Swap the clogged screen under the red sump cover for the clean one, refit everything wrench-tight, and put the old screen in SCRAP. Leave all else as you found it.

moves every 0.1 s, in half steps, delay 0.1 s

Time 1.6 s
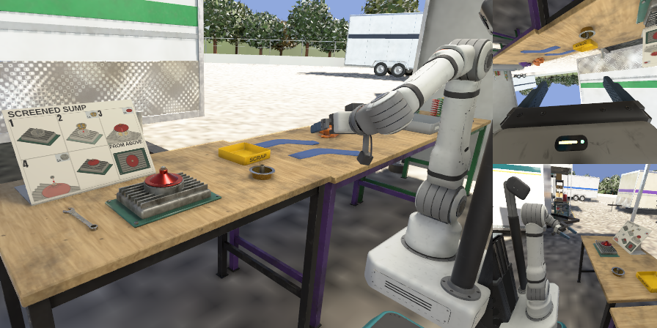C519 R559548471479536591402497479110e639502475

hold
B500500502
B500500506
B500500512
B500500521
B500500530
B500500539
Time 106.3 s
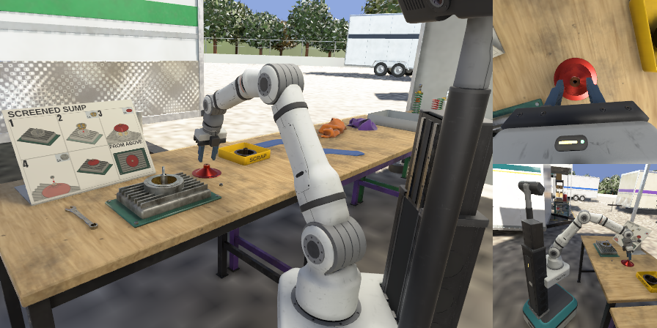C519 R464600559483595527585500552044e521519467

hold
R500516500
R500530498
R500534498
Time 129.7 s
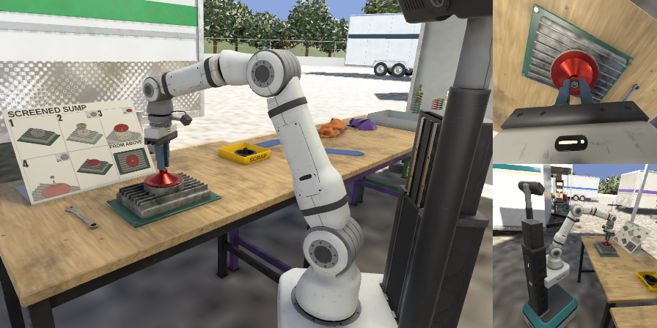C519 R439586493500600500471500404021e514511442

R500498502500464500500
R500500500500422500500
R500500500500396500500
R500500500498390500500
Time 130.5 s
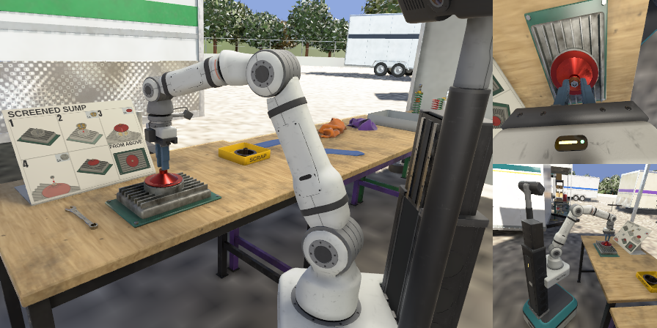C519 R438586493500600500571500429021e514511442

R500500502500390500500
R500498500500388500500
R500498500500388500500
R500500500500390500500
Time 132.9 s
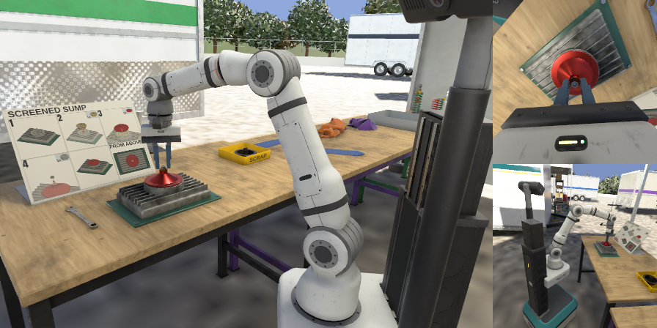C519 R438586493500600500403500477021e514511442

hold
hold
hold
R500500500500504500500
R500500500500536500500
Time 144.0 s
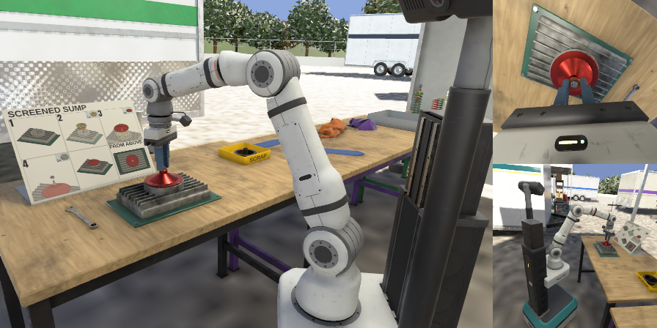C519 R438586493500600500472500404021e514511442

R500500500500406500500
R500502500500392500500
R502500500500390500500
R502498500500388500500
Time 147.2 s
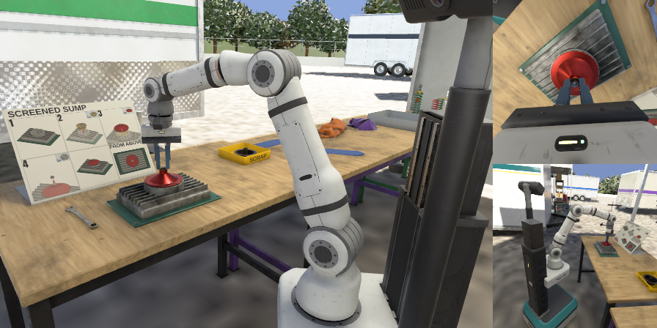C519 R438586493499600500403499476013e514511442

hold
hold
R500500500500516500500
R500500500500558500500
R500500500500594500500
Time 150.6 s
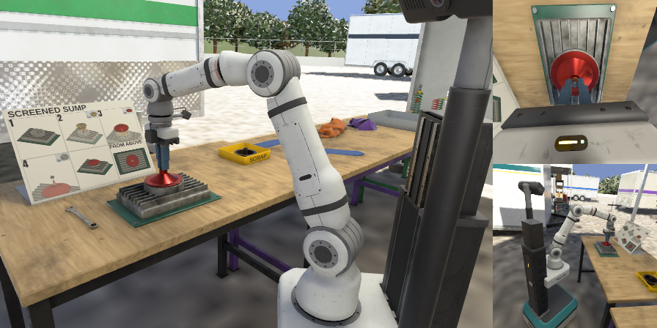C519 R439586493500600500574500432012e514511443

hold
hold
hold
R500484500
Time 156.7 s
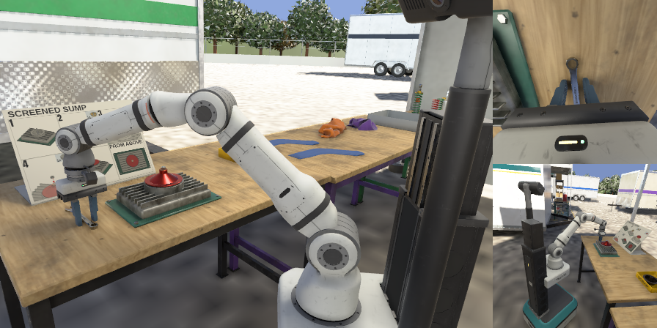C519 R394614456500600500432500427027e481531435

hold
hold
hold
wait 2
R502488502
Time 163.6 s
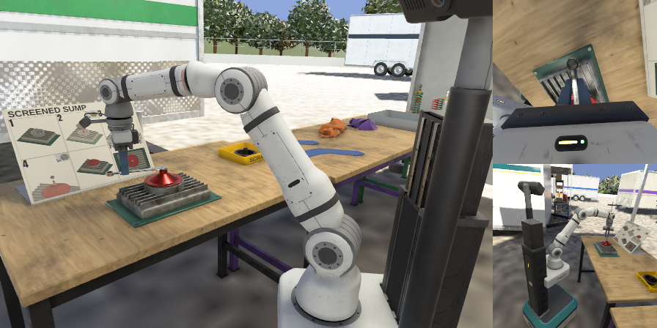C519 R413586481501600499461501592012e496521443

R491502546504536502500
R495502548504536502500
R497502548504536502500
R501500548504536502500
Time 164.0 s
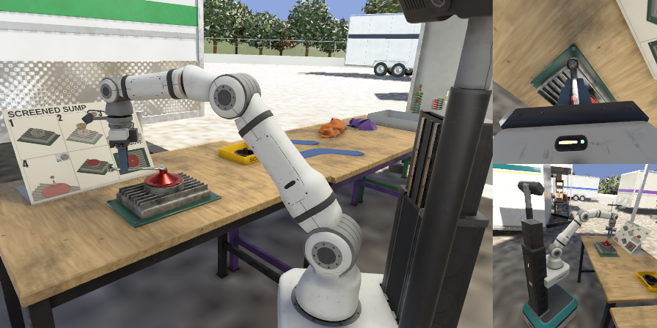C519 R411587488501600499486501599012e493525448

R503500550504536502500
R507500550504536502500
R511502550504534500500
R513502548504534500500
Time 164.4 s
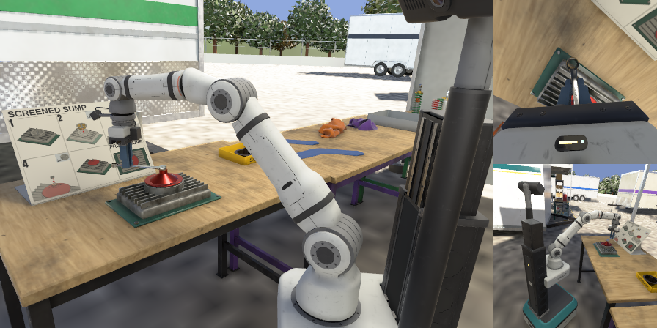C519 R411586495500600499512501599012e491528451

R517500548504534500500
R519500548504534500500
R523502546504534500500
R525502544504532500500
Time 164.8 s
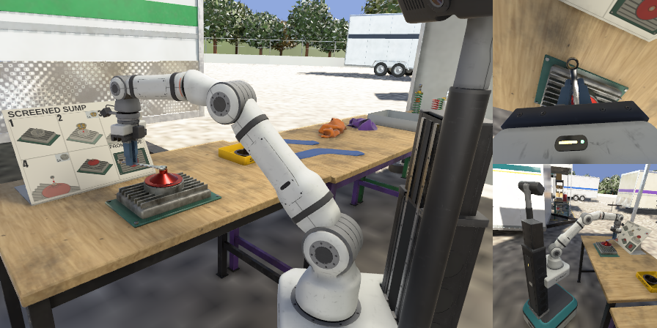C519 R412586502500600498536502593012e491530455

R527502542504530498500
R529500542504530498500
R531500540504530498500
R533500537504528496500
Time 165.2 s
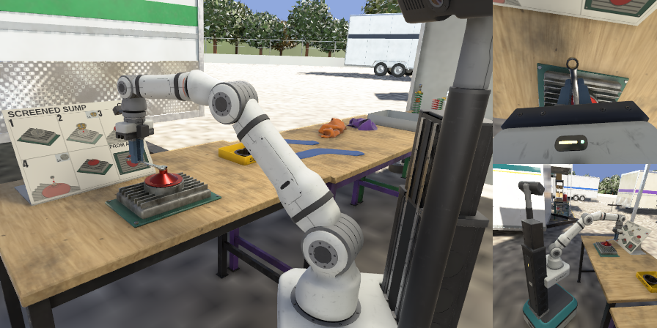C519 R415587507499600498555502583012e493530457

R535500535504528496500
R535500533504526496500
R537500531504526496500
R536500529504524496500
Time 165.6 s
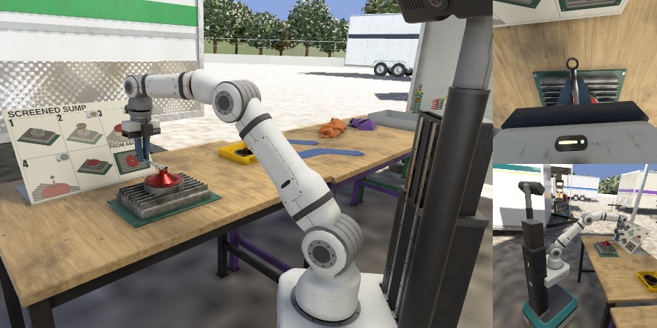C519 R418587512498600498570502571012e495529459

R538500527504524496500
R538500525504524496500
R540500523502522496500
R540500521502522494500
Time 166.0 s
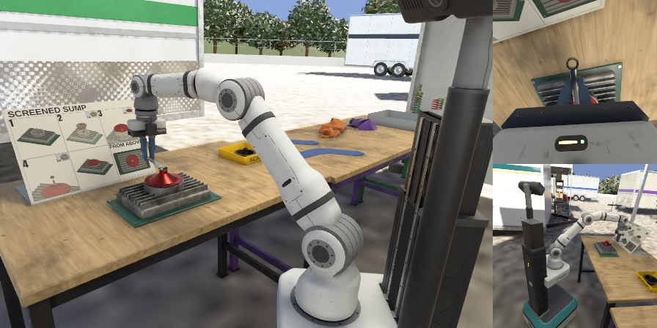C519 R422587515498600499581502558012e497528460

R540500521502522494500
R542500519502522494500
R542500517502520494500
R538500515502516494500
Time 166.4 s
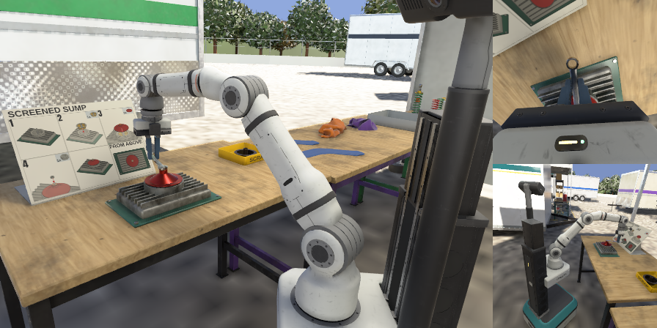C519 R425587517497600499589503545012e499526460

hold
hold
hold
R528500510502504494500
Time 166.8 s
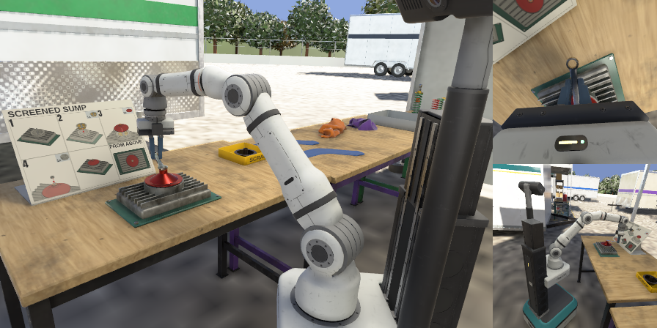C519 R427587518497600499592503539012e501525460

R532500509502508494500
R534500511502510494500
R534500509502510492500
R534500509500510492500
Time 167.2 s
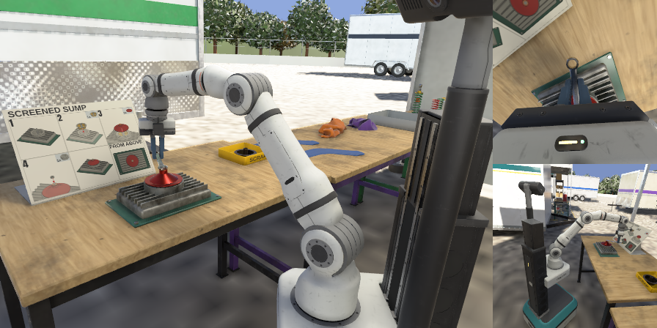C519 R428587519497600500594503534012e501525460

R534500509500510494500
R534500507500510494500
R534500507500508492500
R534498507500508492500
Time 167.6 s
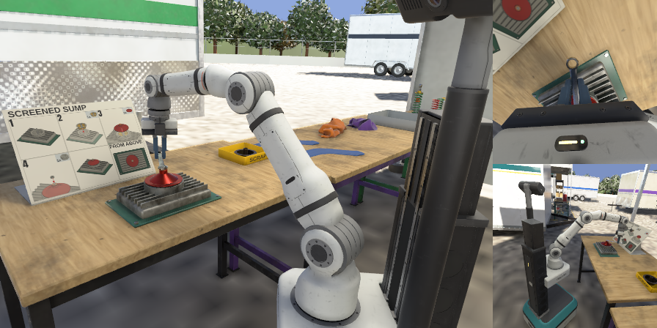C519 R430587519497600500596503528012e503524460

R536498507500510492500
R536498505500510494500
R536498505500508494500
R536498505500508492500
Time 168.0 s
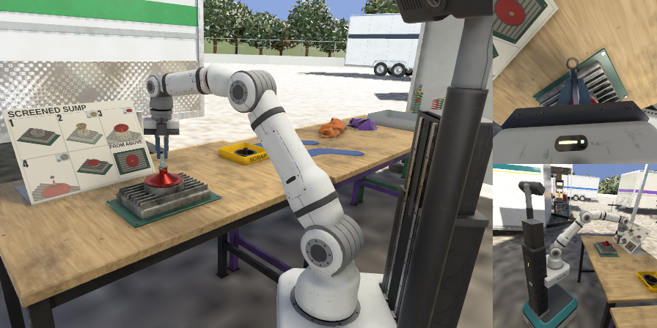C519 R431587520497600500597503522012e504523459

R536498505500510492500
R536498503500510492500
R536498503500510492500
R536498503500508492500
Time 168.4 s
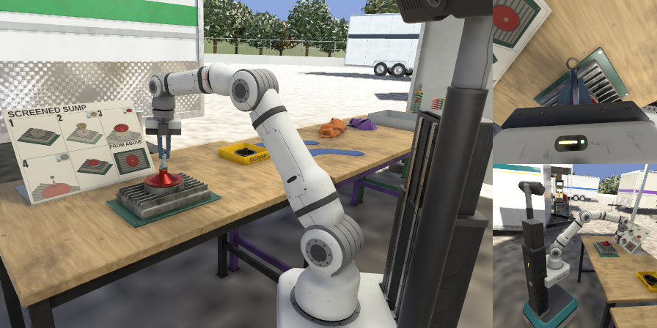C519 R433587520497600500599503516012e505522459

R538500503500510492500
R506494500500498500500
R506494500500496500500
hold
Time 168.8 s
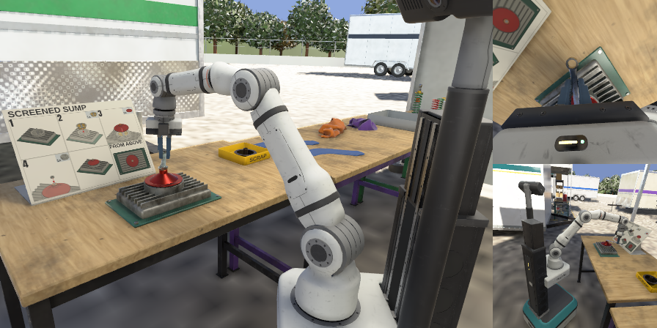C519 R433587520495600500599505516012e505522459

hold
hold
R504498498500494492500
R500498498498488488500
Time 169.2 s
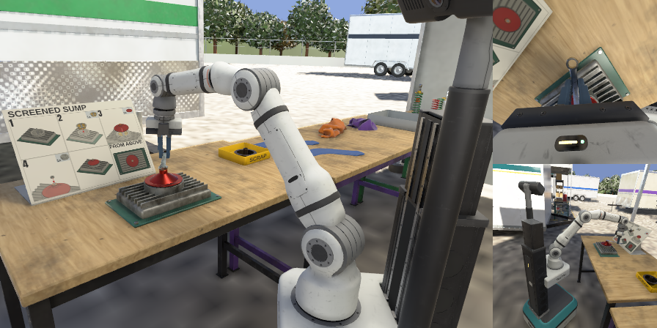C519 R433586520495600501599505516012e505522459

R494496506498488490500
R490490514
R492480518
R492472514
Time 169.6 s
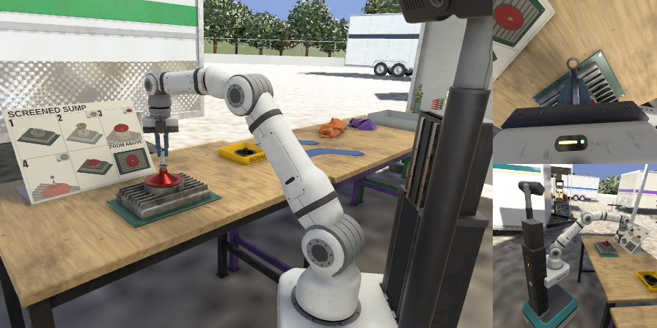C519 R431585522501600500598499521012e501525461

R488458502500498500500
R480450486500492498500
R471458462500472498500
R465472447500450500500
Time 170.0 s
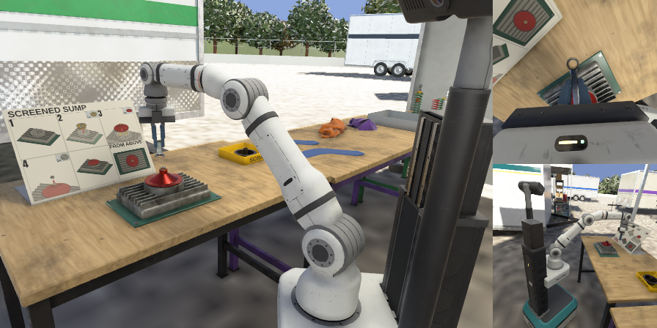C519 R428576521501600500596499527012e498528462

R467484445500436500500
R473494450498430500500
R475504456498430500500
R477506458498430500500
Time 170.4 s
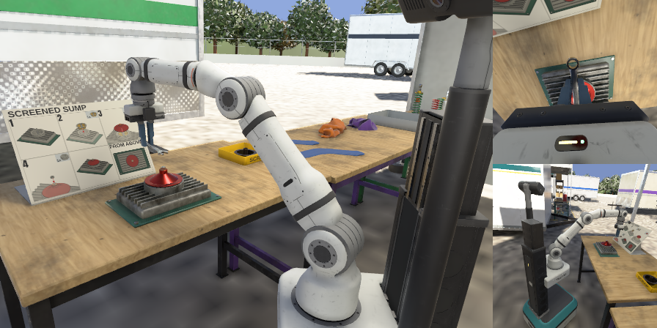C519 R422574510501600500574499567012e496527457

R477506456500430500500
R477508458500430500500
R479510458500430500500
R479510458498430500500
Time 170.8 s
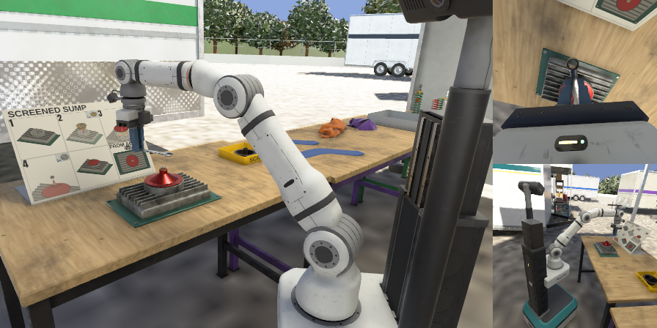C519 R417576501501600501531499595012e495525453

R479512456498430500500
R479514458500430500500
R479514458500428500500
R479514460500428502500
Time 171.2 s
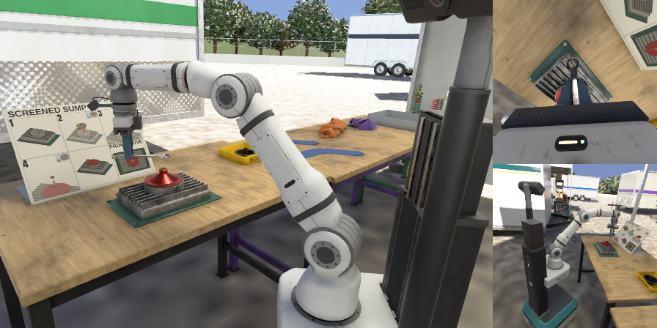C519 R413579492501600501480499598012e494524449

R481516458500430500500
R481516460500430500500
R479518458500430500500
R481520460500430500500
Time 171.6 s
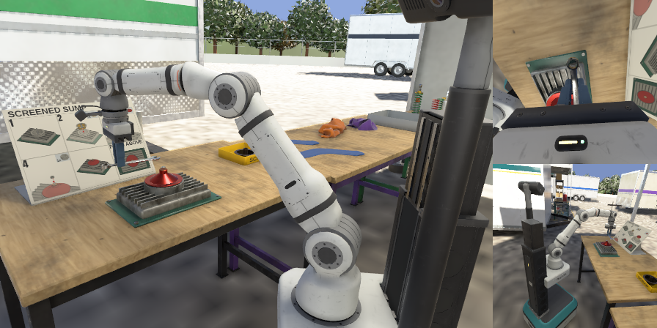C519 R409582483500600501434499575012e493524445

R481520460500430500500
R481520462500430500500
R481522462500428500500
R481524460500428500500
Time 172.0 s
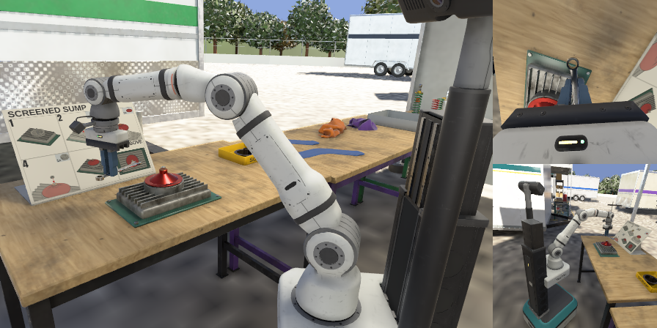C519 R405587475499600501406499533012e492524442

R483524462500430500500
R483524464500430500500
R483526464500430500500
R483528462500430500500
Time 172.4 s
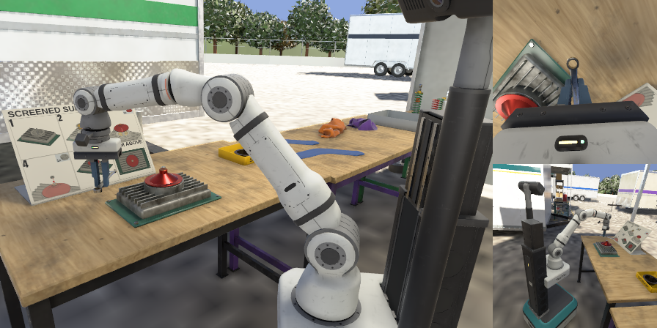C519 R401592467499600501402499482012e490525439

R483532464500430500500
R483536464498430500500
R481550460498440500500
R481562458500454502500
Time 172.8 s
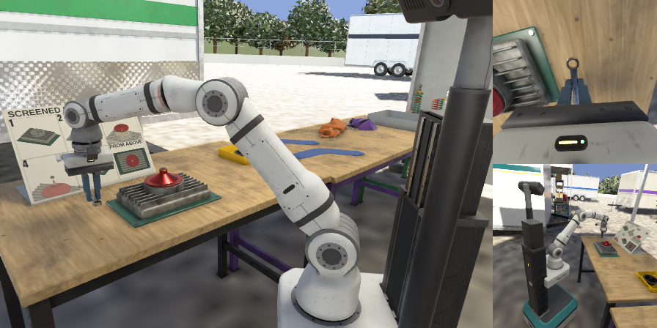C519 R398600460499600499423499436012e487526436

R488560470500474502500
R494548486
R498532496
R500520498
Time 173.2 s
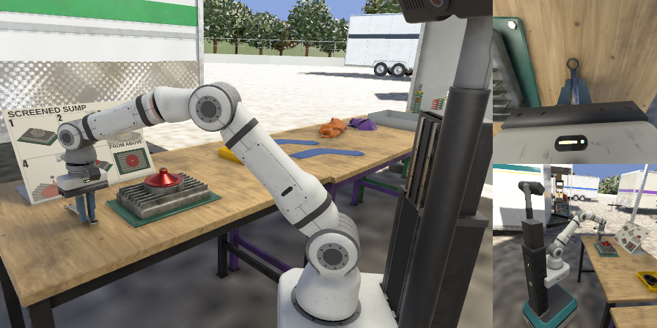C519 R395611454499600499434498425012e483529434

R502510500
R500504500502500500518
hold
hold
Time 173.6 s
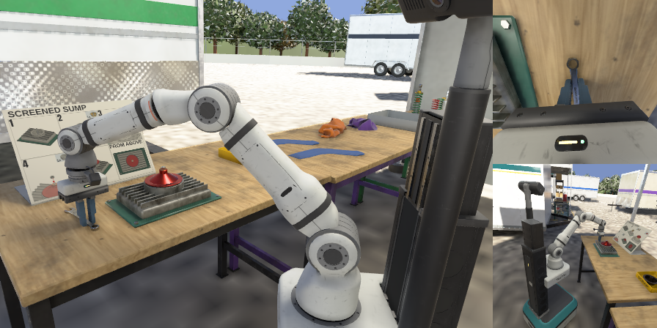C519 R395613454499600500434499425017e483529434

hold
hold
hold
R500484500
R502468500500500500520
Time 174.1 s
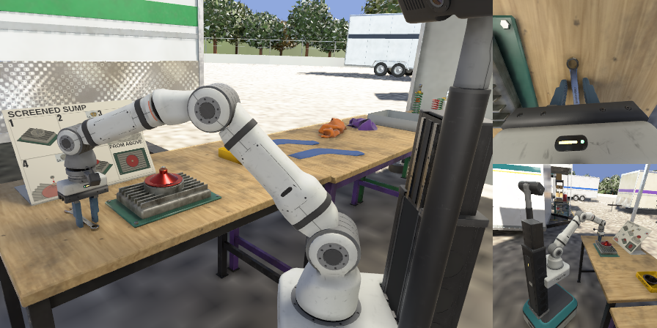C519 R395613454499600500434499425030e483529434

R504446500
R508432498
R520416496
R532408491
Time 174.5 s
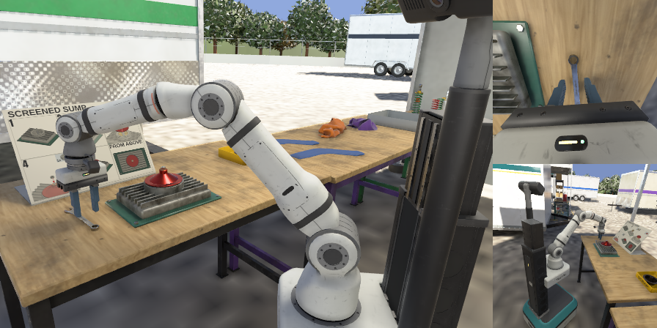C519 R396603454498600500434499425041e485527433

R544408489
R554416485
R568426483
R574436481
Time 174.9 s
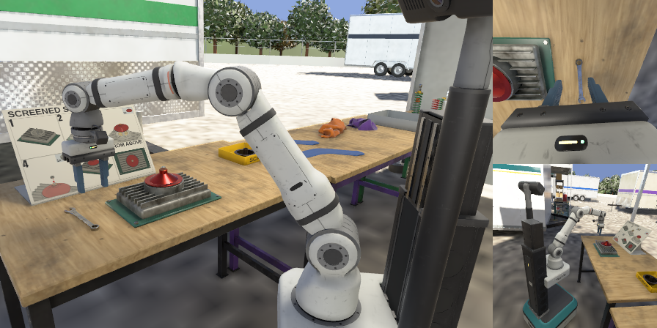C519 R405585452498600500434499425050e495519431

R576456483
R568474483
R552492487
R534502491
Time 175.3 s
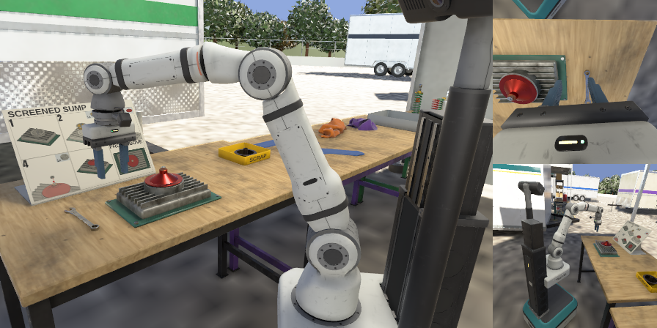C519 R420575448498600500434499425050e511510427

R516506496
hold
R500500500
hold
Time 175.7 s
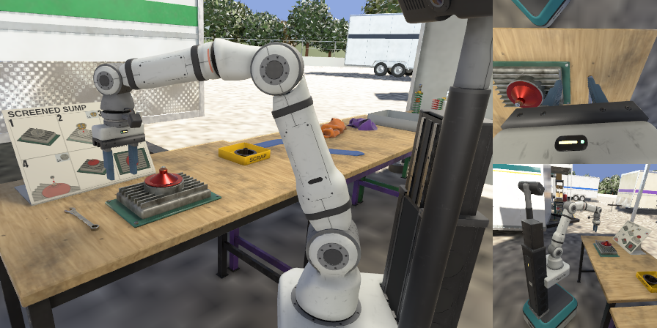C519 R425576447498600500434499425050e515508426

hold
hold
hold
hold
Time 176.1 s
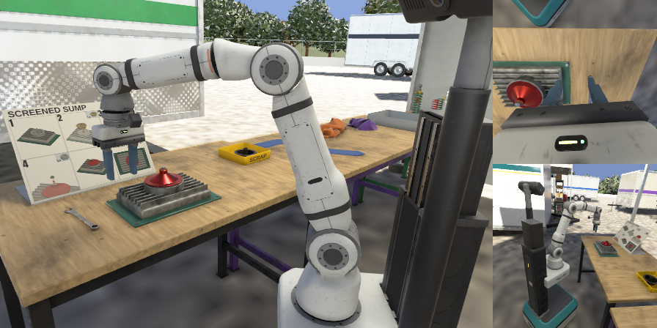C519 R424576447499600500434499425050e515508426

hold
hold
hold
hold
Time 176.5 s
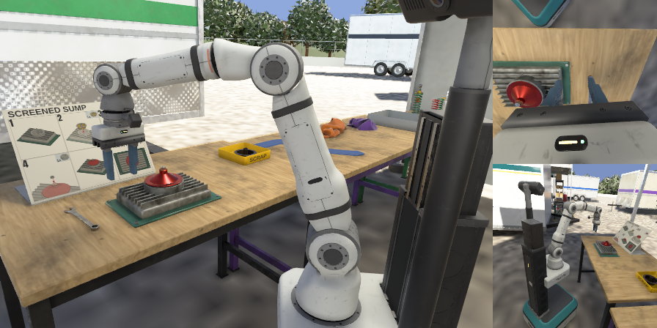C519 R424576447499600500434499425050e515508426

done
